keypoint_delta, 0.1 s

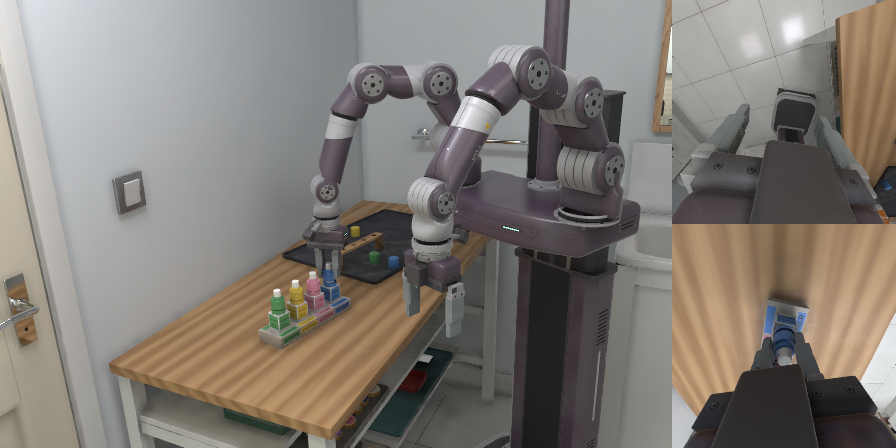R -50 636 1479, -1 100 0, 95 1 -30, 31. L 146 530 1006, 0 100 0, -58 0 82, 94. Base. Camera 742, -2 32 95, 100 5 0

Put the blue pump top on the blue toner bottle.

R501501500516500514476500486 L500500500 B500500500
